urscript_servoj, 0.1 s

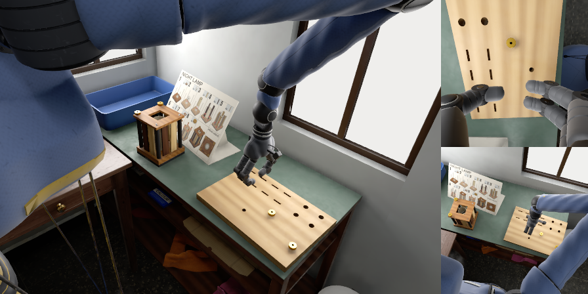R joints 101 41 -143 112 -44 -8 -7, 627 -315 899, 0 1 -100, -94 33 0, 32, tips 0 -28 158, 15 27 160, -15 26 160. Torso joints 909. Camera -178 -670 1611, 70 44 -56, 56 -83 5
servoj([1.7598, 0.7158, -2.4969, 1.9569, -0.7635, -0.1398, -0.1218])
rq_move(201)
set_thumb([0.000, -0.028, 0.158])
set_index([0.015, 0.027, 0.160])
set_middle([-0.015, 0.026, 0.160])
set_torso([0.909])

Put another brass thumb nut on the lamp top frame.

servoj([1.7440, 0.8026, -2.5343, 1.9324, -0.7291, -0.1531, -0.4803])
set_thumb([0.000, -0.029, 0.158])
set_torso([0.908])
